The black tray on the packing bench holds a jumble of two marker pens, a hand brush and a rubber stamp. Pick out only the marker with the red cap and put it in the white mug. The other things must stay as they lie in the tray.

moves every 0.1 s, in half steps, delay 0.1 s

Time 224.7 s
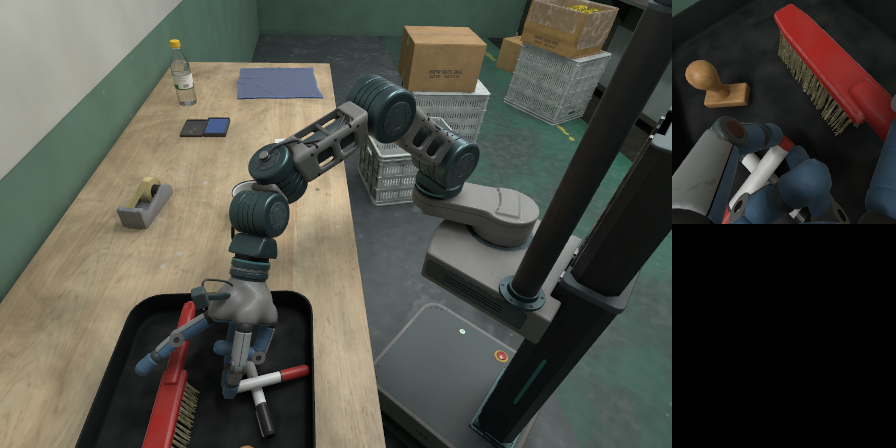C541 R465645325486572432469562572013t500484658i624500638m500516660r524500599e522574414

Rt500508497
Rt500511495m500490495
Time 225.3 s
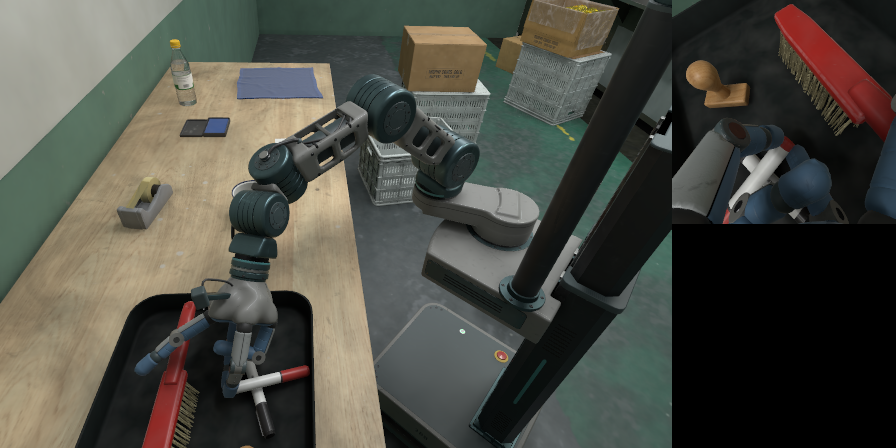C541 R465645325486572432469562572011t500487658i624500638m500517661r524500599e522574414

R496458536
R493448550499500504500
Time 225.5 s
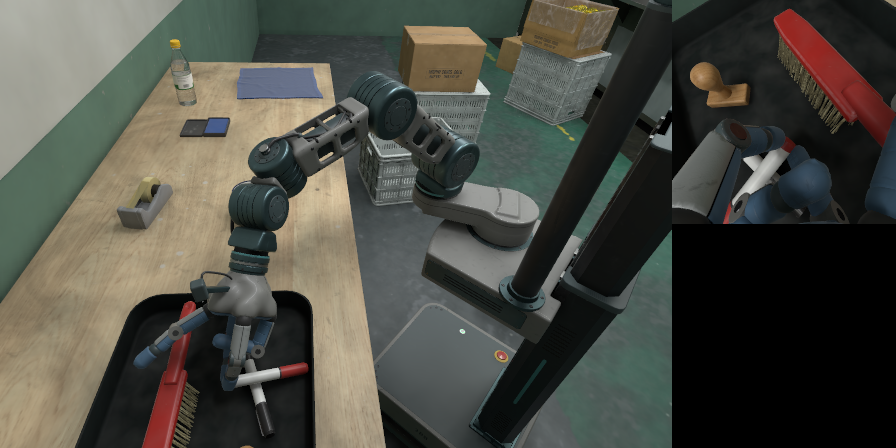C541 R464642327485572432469562572011t500488657i624500638m500518661r524500599e523573416

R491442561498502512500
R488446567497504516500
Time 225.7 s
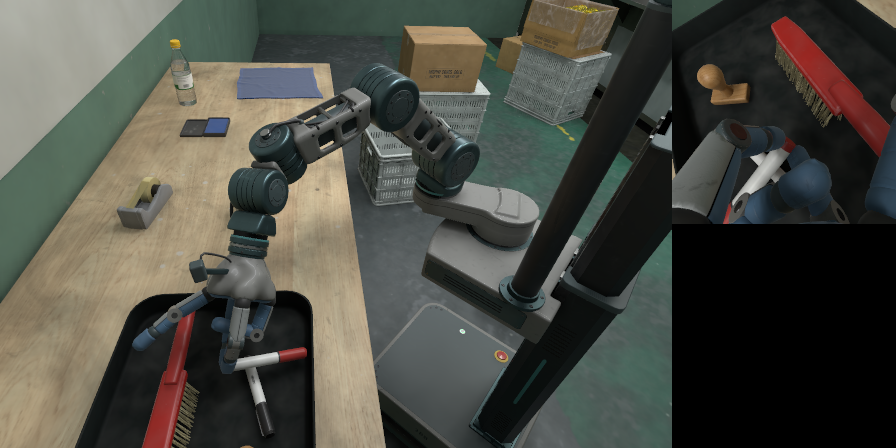C541 R464637332485571432469562572011t500488657i624500638m500518661r524500599e525570420

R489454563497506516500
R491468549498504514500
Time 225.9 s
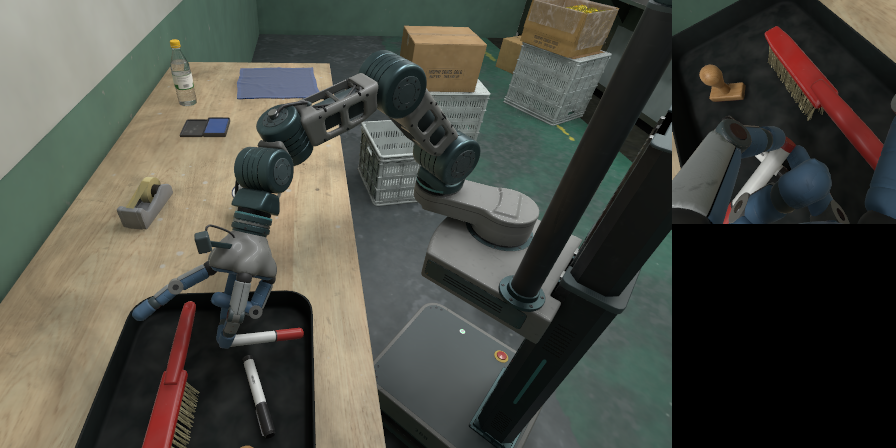C541 R462631339479570431466561572011t500488657i624500638m500518661r524500599e528567425

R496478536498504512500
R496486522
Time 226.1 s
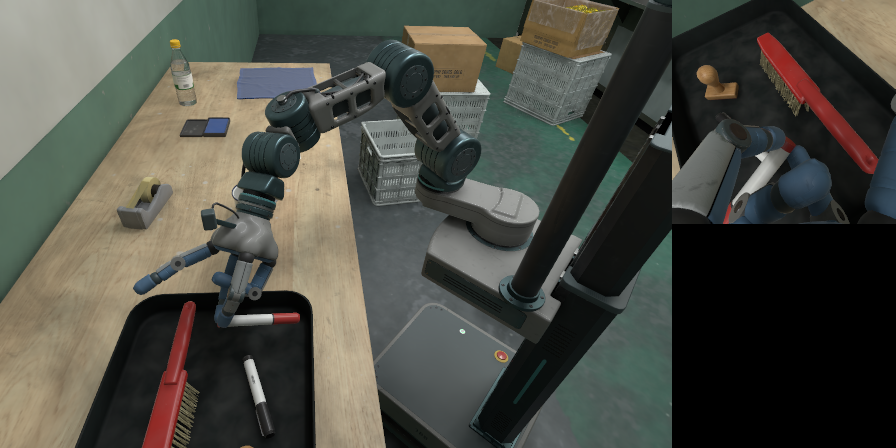C541 R461627344474568431464560572011t500488657i624500638m500518661r524500599e532564430

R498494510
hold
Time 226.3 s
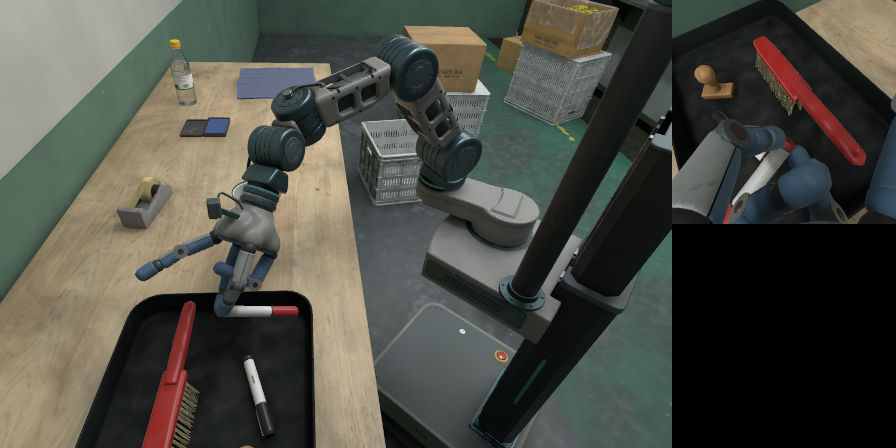C541 R461626347472566431463559572011t500488657i624500638m500518661r524500599e533563432

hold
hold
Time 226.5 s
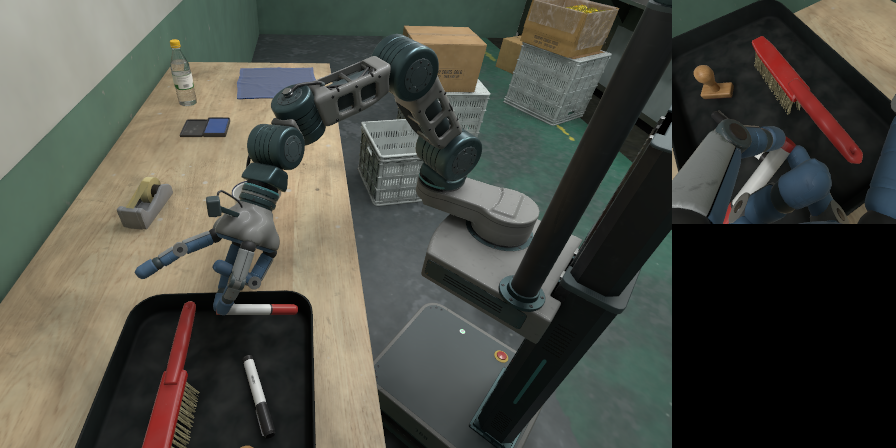C541 R461625347472567431463559572011t500488657i624500638m500518661r524500599e533563432

R497494518500500502500
R491486537499502504500
R487476563498506512500
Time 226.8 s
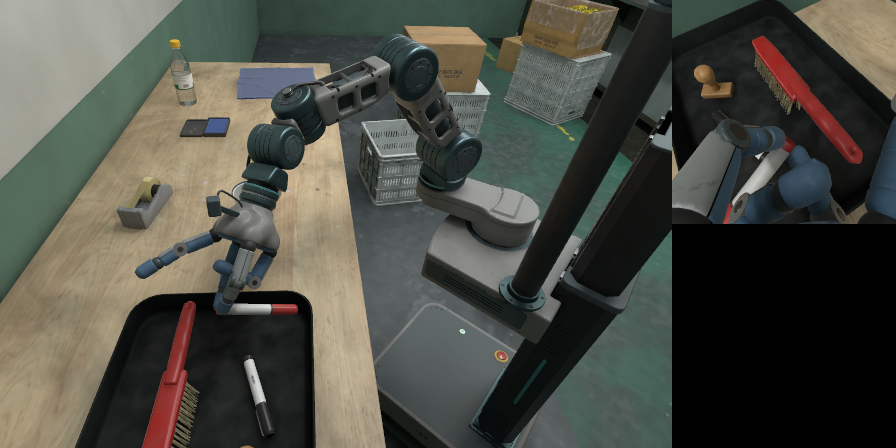C541 R460625348472567431463559572011t500488657i624500638m500518661r524500599e534562433

R484470578497510520500
R484464593497512526500
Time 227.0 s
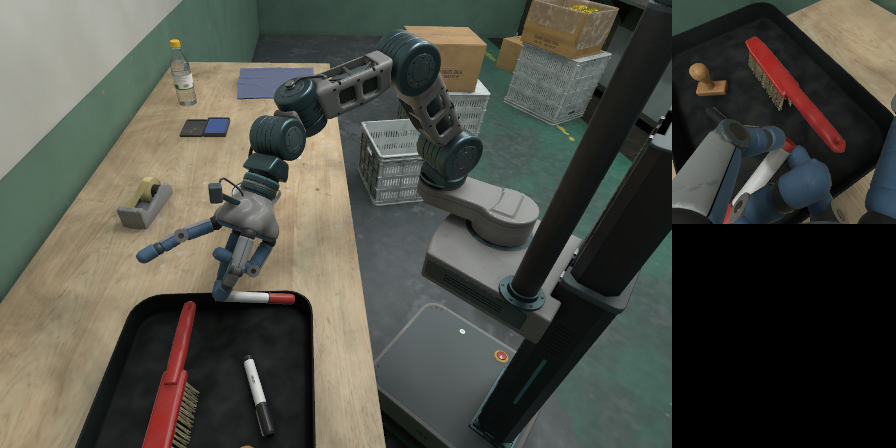C541 R459623354468565431463558572011t500488657i624500638m500518661r524500599e536561437

R480460600499514528500
R480460600501516529500e557484557
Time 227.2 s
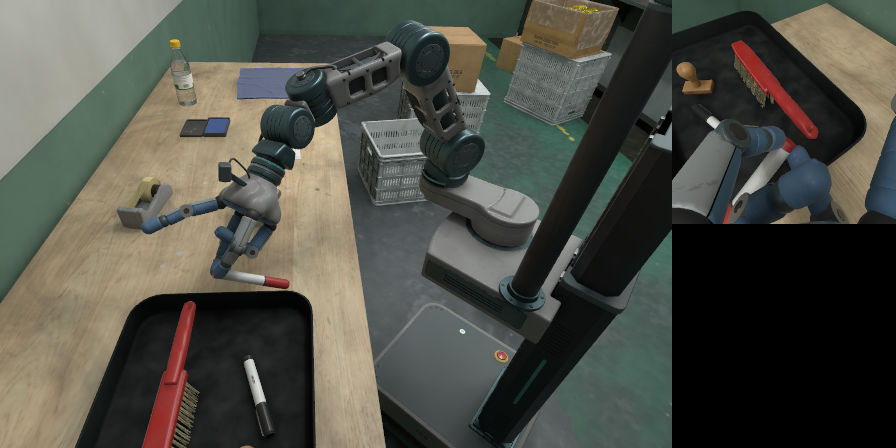C541 R457619363459561432460555573011t500488657i624500638m500518661r524500599e541558443

R481460598503516531500
R480460600505516531500
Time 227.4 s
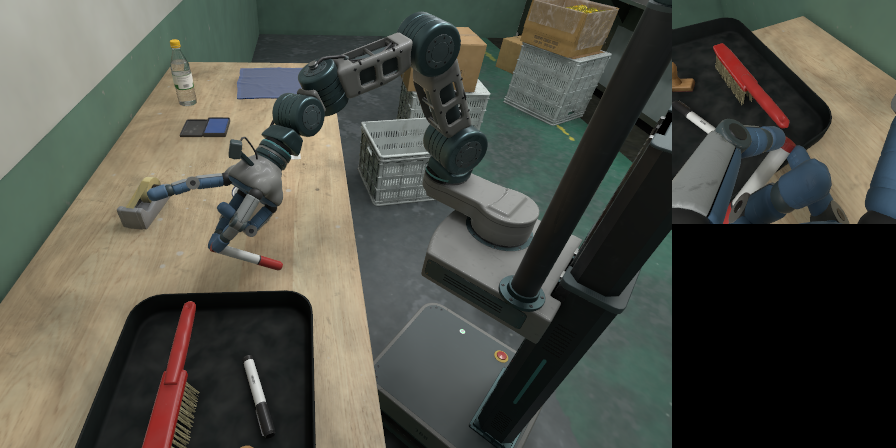C541 R454615374449556435459551576011t500488657i624500638m500518661r524500599e547556448

R480460600507518530500
R478462600509520530500
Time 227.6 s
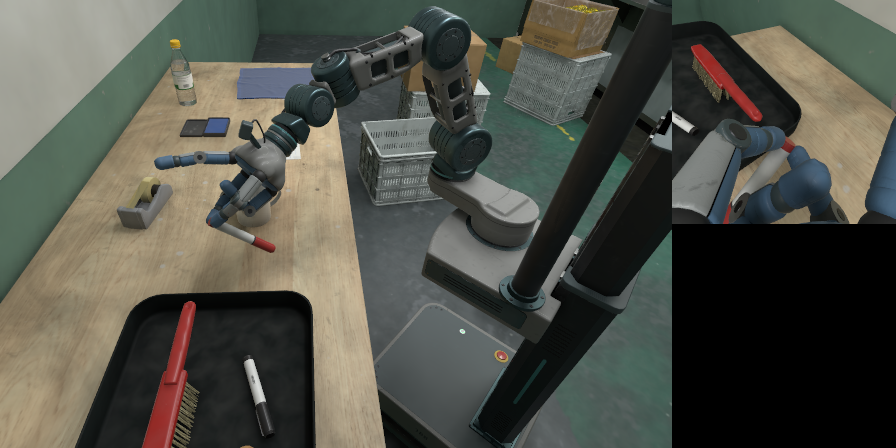C541 R452610385439550439458545579011t500488657i624500638m500518661r524500599e553555453

R480464600513520531500
R480466600515520529500
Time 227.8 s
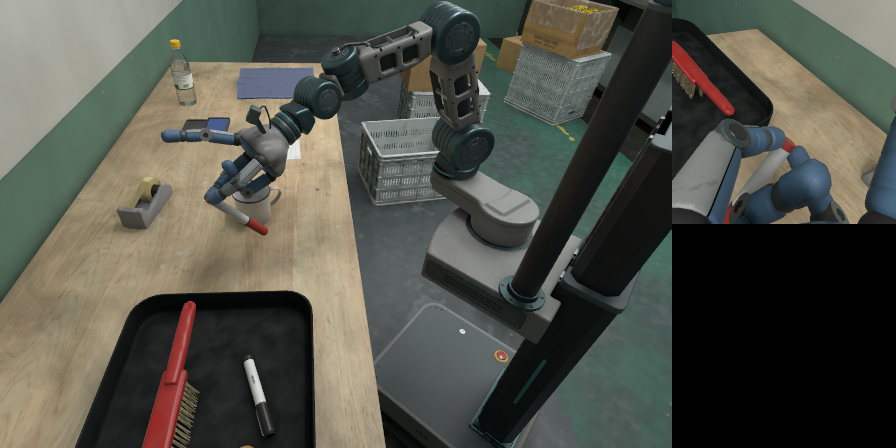C541 R450606395430545445459538583011t500488657i624500638m500518661r524500599e558553457

R480470600516522527500
R480476600516522527500
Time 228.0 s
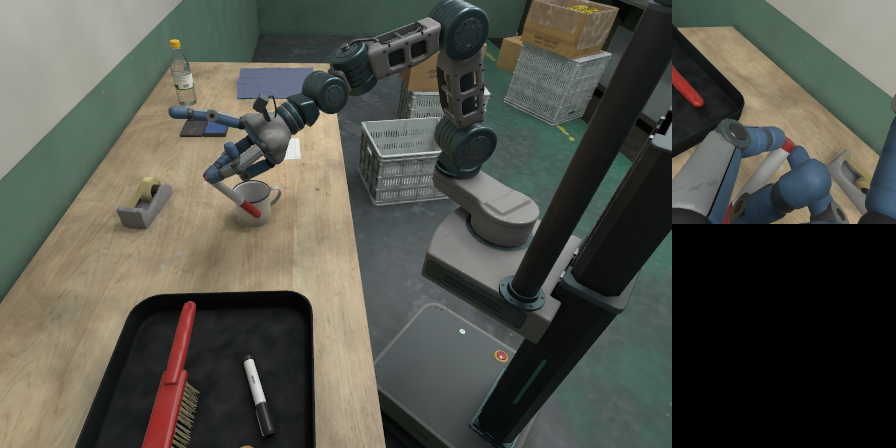C541 R448603406422540452461529587011t500488657i624500638m500518661r524500599e562552459

R483482595516520525500
R486496581513516517500
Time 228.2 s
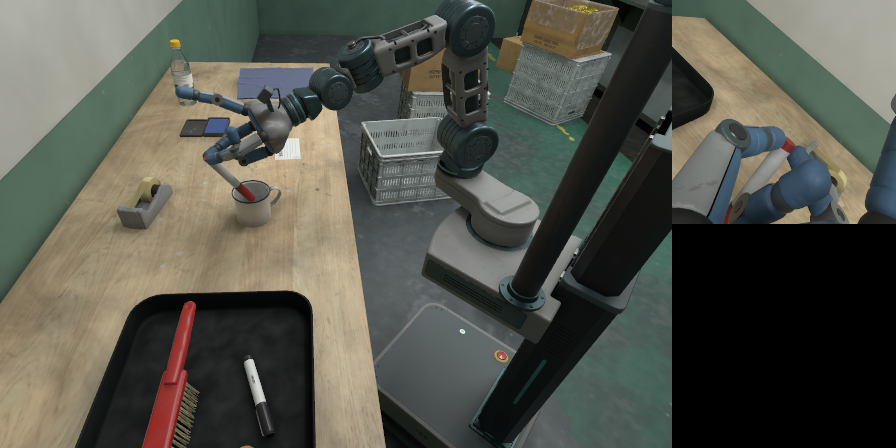C541 R445600417415534460466521592011t500488657i624500638m500518661r524500599e565552461

R491510565508510510500
R497528542
